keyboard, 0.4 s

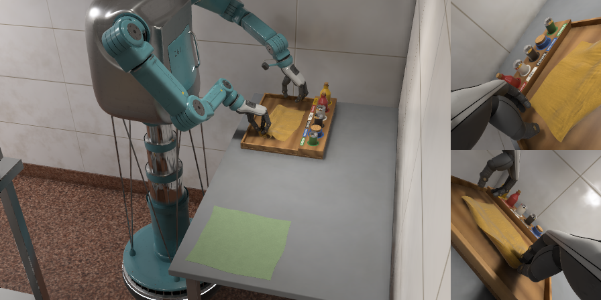R 97 1115 1746, 21 98 -4, 97 -21 -14, 0, tips 13 40 123, 22 49 125, 4 52 124. L 228 1081 1931, -11 98 15, -87 -17 47, 35, tips 15 -22 125, 21 -71 126, 4 -72 125. Base. Camera 1147, -2 57 82, 100 3 0

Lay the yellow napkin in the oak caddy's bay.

L> a32 f2 w3 k6 q3 l7
